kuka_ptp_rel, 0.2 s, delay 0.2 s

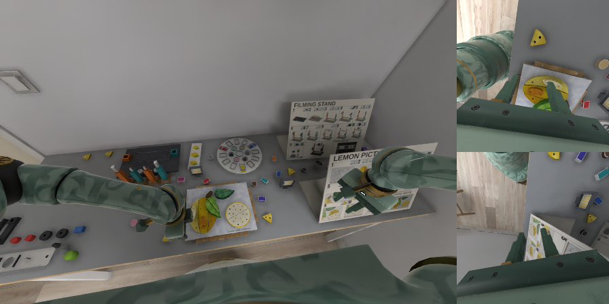R joints 41 98 -69 136 92 -75 133, 243 -400 192, 0 0 -100, 93 36 0, 32. L joints 77 32 -118 123 79 -81 36, 275 122 96, 0 0 -100, 100 2 0, 58. Torso joints 435. Base. Head -8 50. Camera 113 -11 668, 64 -9 -77, -14 -99 0

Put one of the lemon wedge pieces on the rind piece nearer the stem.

R: PTP_REL {A1 0.00, A2 -0.02, A3 0.01, A4 0.02, A5 0.01, A6 -0.04, A7 0.05}
L: PTP_REL {A1 -1.00, A2 4.64, A3 -1.10, A4 -0.04, A5 -3.24, A6 3.04, A7 -6.45}
